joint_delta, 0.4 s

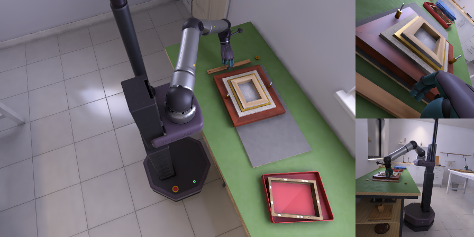R joints -59 80 -33 50 9 82 135, 502 332 865, 0 0 -100, -8 -100 0, 43, tips 15 18 125, 23 76 126, 7 75 126, -10 40 66, -21 39 60. Torso joints 783. Base. Camera -83 -459 1989, 12 43 -90, 94 -35 -4

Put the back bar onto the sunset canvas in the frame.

R526547504440502507504501t500500500r500500499l500500500 B500500500
